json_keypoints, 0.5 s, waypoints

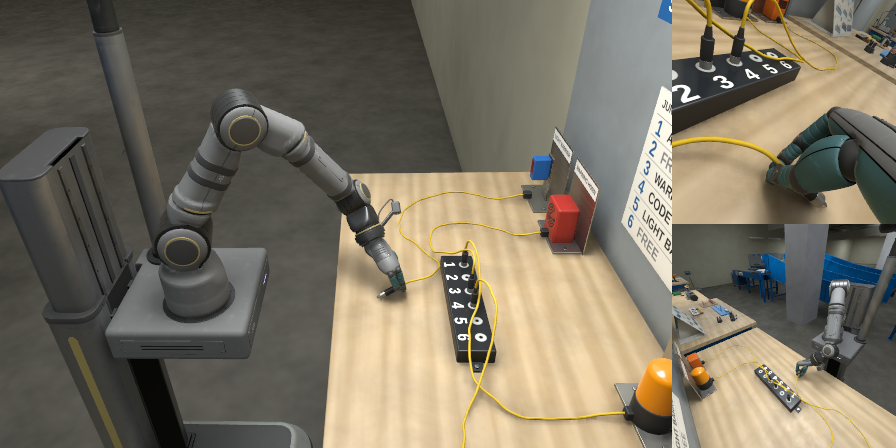R 486 49 19, 36 6 -93, 22 -97 3, 0, tips 12 38 104, 14 45 105, 5 37 56. Base. Camera 416 -850 773, -6 83 -55, 100 4 -4
{"arm": {"points": [442.8, 41.7, 130.3, 484.1, 58.3, 18.4, 488.6, 38.8, 19.0], "thumb": [12.2, 37.9, 104.3], "index": [13.9, 45.5, 104.9], "middle": [5.4, 36.9, 56.2]}, "base": [0.0, 0.0, 0.000]}

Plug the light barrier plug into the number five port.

{"arm": {"points": [447.7, 53.0, 133.9, 469.1, 75.1, 17.5, 480.8, 59.0, 18.3], "thumb": [13.3, 43.0, 102.6], "index": [14.6, 40.0, 103.2], "middle": [5.4, 36.6, 55.6]}, "base": [-0.2, -0.1, 0.000]}
